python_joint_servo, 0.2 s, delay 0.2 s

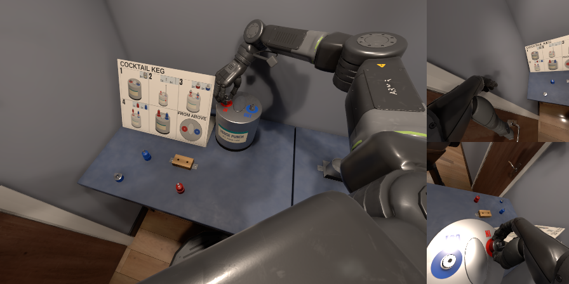R joints 91 47 -102 63 134 -76 -89, 515 -286 211, 0 0 -100, -10 99 0, 21, tips 9 29 123, 25 62 125, 6 67 125, -10 43 56, -22 41 51. L joints 10 127 29 99 121 -81 25, 344 353 612, 0 0 -100, -100 0 0, 96, tips 15 12 123, 21 -106 124, 4 -106 125, -13 -107 122, -28 -104 102. Torso joints 382. Base. Head -23 54. Camera 58 -29 664, 53 -23 -81, -40 -92 0
right.servo_j([1.580, 0.821, -1.788, 1.104, 2.335, -1.319, -1.552])
right.gripper.move(0.021)
right.move_thumb(0.009, 0.029, 0.123)
right.move_index(0.025, 0.062, 0.125)
right.move_middle(0.006, 0.067, 0.125)
right.move_ring(-0.010, 0.043, 0.056)
right.move_little(-0.022, 0.041, 0.051)
left.servo_j([0.167, 2.217, 0.499, 1.736, 2.119, -1.419, 0.432])
left.gripper.move(0.096)
left.move_thumb(0.015, 0.012, 0.123)
left.move_index(0.021, -0.106, 0.124)
left.move_middle(0.004, -0.106, 0.125)
left.move_ring(-0.013, -0.107, 0.122)
left.move_little(-0.028, -0.104, 0.102)
torso.move(0.382)
base.move(0.000, 0.000, 0.000)
head.move(-0.408, 0.950)

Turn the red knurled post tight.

right.servo_j([1.580, 0.821, -1.788, 1.105, 2.334, -1.312, -1.544])
right.gripper.move(0.024)
right.move_thumb(0.008, 0.028, 0.123)
right.move_index(0.025, 0.063, 0.125)
right.move_middle(0.006, 0.069, 0.125)
right.move_little(-0.021, 0.041, 0.051)
